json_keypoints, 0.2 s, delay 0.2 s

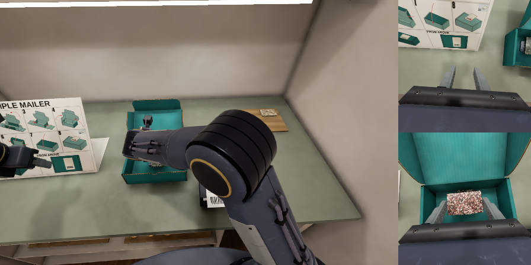R 494 136 959, 57 0 -82, 0 -100 -1, 79. L 380 446 1059, 41 0 -91, -1 -100 0, 40. Base. Head -4 46. Camera 51 -4 1505, 69 -5 -72, -7 -100 0
{"right": {"points": [425.2, 135.7, 1057.3, 494.2, 185.5, 959.3, 493.7, 86.5, 958.7]}, "left": {"points": [330.7, 446.8, 1168.3, 379.9, 416.3, 1058.9, 380.2, 476.6, 1058.9]}, "base": [0.0, 0.0, 0.000], "head": [-0.068, 0.803]}

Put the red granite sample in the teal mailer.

{"right": {"points": [435.8, 135.3, 998.6, 504.7, 192.7, 900.2, 504.1, 77.7, 899.9]}, "left": {"points": [331.3, 447.2, 1167.8, 380.4, 416.8, 1058.4, 380.7, 477.0, 1058.4]}, "base": [0.0, -0.1, 0.000]}
